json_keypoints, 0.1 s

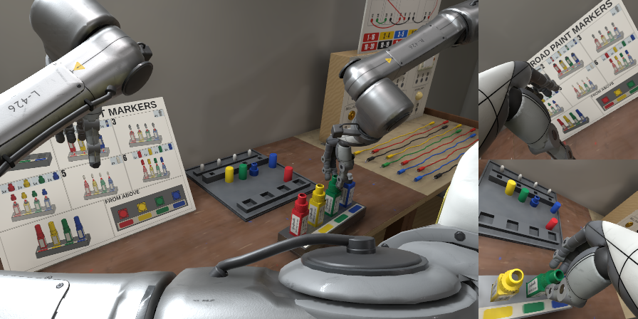R 473 -262 129, -1 0 -100, 89 -45 -1, 24, tips 15 31 135, 26 71 136, 7 71 135, -11 44 71. L 635 228 274, 0 0 -100, -100 0 0, 104, tips 9 10 133, 25 -112 135, 7 -113 135, -11 -113 131. Base. Camera 41 371 530, 70 -56 -44, -61 -79 3
{"right": {"points": [474.5, -262.3, 249.5, 453.2, -252.5, 129.8, 492.5, -272.2, 129.2], "thumb": [15.2, 30.6, 134.6], "index": [25.6, 71.1, 135.8], "middle": [7.3, 70.6, 135.2], "ring": [-10.6, 43.9, 71.0]}, "left": {"points": [634.9, 228.1, 394.3, 572.8, 228.0, 274.4, 696.5, 228.0, 274.1], "thumb": [8.8, 9.9, 133.1], "index": [24.9, -112.5, 134.8], "middle": [6.5, -112.6, 135.3], "ring": [-11.4, -113.3, 131.3]}, "base": [0.0, 0.0, 0.000]}

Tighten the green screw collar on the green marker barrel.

{"right": {"points": [473.5, -263.3, 250.9, 451.2, -263.8, 131.0, 494.5, -262.4, 130.8], "thumb": [15.4, 31.7, 134.6], "index": [25.6, 69.6, 135.8], "ring": [-10.6, 44.0, 70.7]}, "left": {"points": [634.8, 227.4, 394.4, 572.8, 227.5, 274.4, 696.5, 227.5, 274.3]}, "base": [0.0, 0.1, 0.000]}
